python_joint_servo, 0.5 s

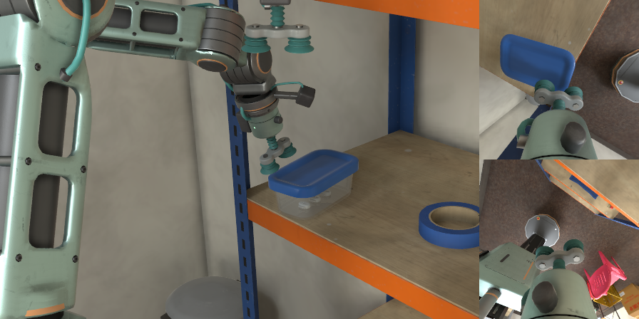R joints 163 -16 15 63 72 -105 81, 480 -97 384, 0 7 -100, 73 -68 -5, 40. L joints 130 9 37 72 47 -37 78, 688 168 103, 27 -3 -96, -95 -19 -26, 40. Torso joints 633. Camera -47 -740 606, 54 75 -39, 79 -61 -7
right.servo_j([2.842, -0.274, 0.260, 1.103, 1.256, -1.826, 1.418])
right.gripper.move(0.040)
left.servo_j([2.266, 0.152, 0.654, 1.256, 0.812, -0.651, 1.361])
left.gripper.move(0.040)
torso.move(0.633)

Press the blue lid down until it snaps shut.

right.servo_j([2.840, -0.274, 0.259, 1.101, 1.255, -1.825, 1.419])
left.servo_j([2.456, 0.421, 0.744, 1.898, 0.748, -0.044, 1.595])
